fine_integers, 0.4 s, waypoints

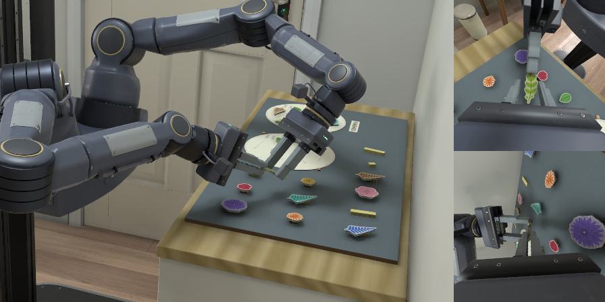R 487 -77 83, 65 63 -42, -27 -33 -91, 5. L 517 -50 75, -47 -45 -76, -70 72 1, 37. Base. Camera 724 -1320 653, -22 89 -39, 96 27 8
48732,-7717,8329,-19049,7516,-5407,540,51743,-5021,7490,9289,-22872,3335,3658,0,0,0

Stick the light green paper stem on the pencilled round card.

48708,-7715,8250,-18838,7955,-5128,663,51734,-5028,7384,9293,-22865,3345,3650,-2,-1,-4
